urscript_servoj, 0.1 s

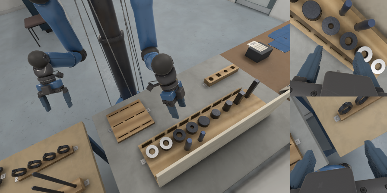R joints 11 -12 142 6 -100 -9, 416 -261 205, 50 0 -87, 0 -100 0, 94. L joints 2 14 113 -14 -107 42, 552 281 199, 32 24 -92, 76 -65 9, 60. Torso joints 781. Base. Camera 886 148 760, -62 0 -79, 15 98 -11
servoj([0.2002, -0.2076, 2.4757, 0.1014, -1.7529, -0.1547]) # right
rq_move(0) # right
servoj([0.0325, 0.2500, 1.9640, -0.2372, -1.8674, 0.7392]) # left
rq_move(93) # left
set_torso([0.781])
set_base([0.000, 0.000, 0.0000])

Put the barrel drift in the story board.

halt
